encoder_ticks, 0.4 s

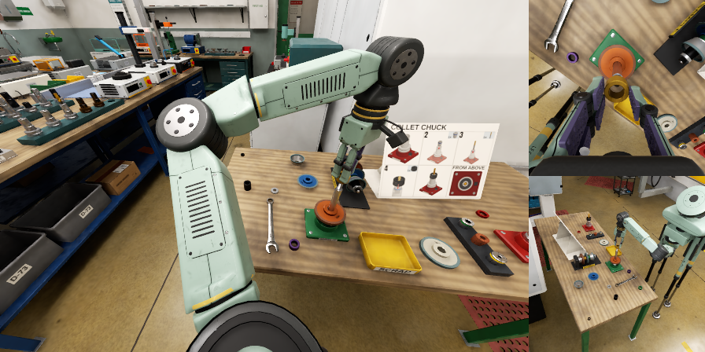R joints -20 116 69 101 60 103 62, 573 -268 258, 0 0 -100, 48 -88 0, 32. Torso joints 618. Base. Head -7 41. Camera 240 -10 556, 75 -9 -66, -12 -99 0
1820,3364,2837,3195,2732,3222,2756,32,618,0,0,2048,1971,2517

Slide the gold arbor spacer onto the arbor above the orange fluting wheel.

1819,3356,2846,3206,2740,3213,2753,28,618,0,0,2048,1971,2517
